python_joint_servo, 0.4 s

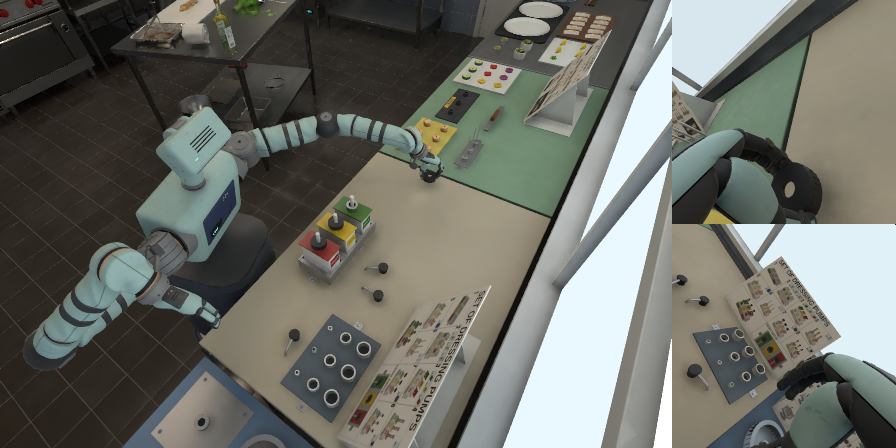R joints 136 125 -73 127 148 -117 75, 337 -375 301, 0 0 -100, 100 -1 0, 57, tips 12 5 104, 20 74 105, 5 74 105. L joints 93 62 -85 45 98 -62 56, 725 461 43, -1 0 -100, -88 -47 1, 41, tips 13 -12 104, 21 -66 105, 5 -66 105. Torso joints 168. Base. Camera 768 -604 1019, -25 59 -77, 95 31 -7
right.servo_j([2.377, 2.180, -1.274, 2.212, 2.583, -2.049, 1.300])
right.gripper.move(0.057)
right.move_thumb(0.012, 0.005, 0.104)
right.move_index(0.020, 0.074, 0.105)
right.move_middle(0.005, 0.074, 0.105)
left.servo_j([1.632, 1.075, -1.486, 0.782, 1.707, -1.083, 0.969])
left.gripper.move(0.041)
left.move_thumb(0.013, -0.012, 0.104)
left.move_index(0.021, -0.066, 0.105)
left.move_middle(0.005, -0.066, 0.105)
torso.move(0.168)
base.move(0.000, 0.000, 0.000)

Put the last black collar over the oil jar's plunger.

right.servo_j([2.377, 2.181, -1.280, 2.214, 2.577, -2.042, 1.296])
right.move_thumb(0.012, 0.004, 0.105)
left.servo_j([1.830, 1.218, -1.555, 1.117, 1.733, -1.346, 1.324])
left.gripper.move(0.027)
left.move_thumb(0.015, -0.037, 0.098)
left.move_index(0.019, -0.053, 0.102)
left.move_middle(0.005, -0.053, 0.101)
torso.move(0.169)
